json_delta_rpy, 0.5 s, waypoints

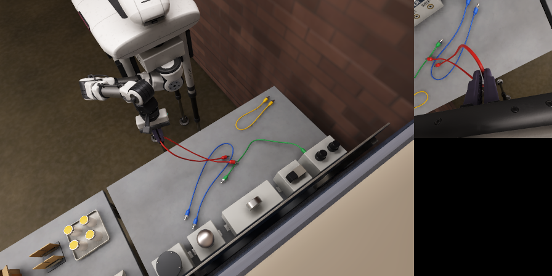R 555 -210 335, 27 -7 -96, -28 -96 -1, 5. Base. Camera 1042 -269 1177, -40 22 -89, 55 83 -5

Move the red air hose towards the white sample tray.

{"arm": {"position": {"x": -6.1, "y": -151.9, "z": -129.2}, "rotation": {"roll": 2.3, "pitch": 8.7, "yaw": 1.2}, "grip": 0.00}, "base": {"forward": -0.1, "left": 0.0, "turn_left": 0.0}}
